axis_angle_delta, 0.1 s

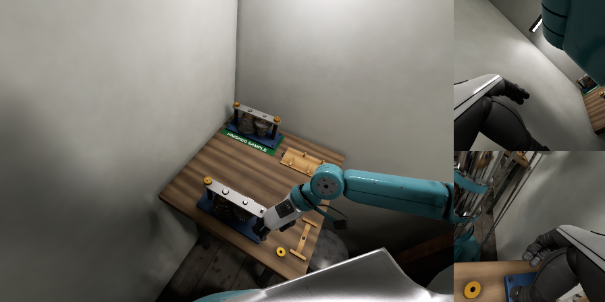R 263 -202 110, -1 0 -100, 0 100 0, 43, tips 15 18 124, 24 75 125, 6 76 125. L 129 362 487, 49 -23 -84, -73 42 -54, 96, tips 15 12 123, 21 -106 124, 4 -106 125. Base. Head -16 50. Camera 96 -21 708, 62 -18 -76, -27 -96 0

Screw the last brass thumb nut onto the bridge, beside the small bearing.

right position: -1.6 -1.1 -3.1; rotation: -0.02 0.01 1.00 9.5; gripper: 4.3; thumb: 0.0 0.0 0.0; index: 0.0 0.0 0.0; middle: 0.0 0.0 0.0
left position: 0.0 0.0 0.0
base: 0.0 0.0 0.0
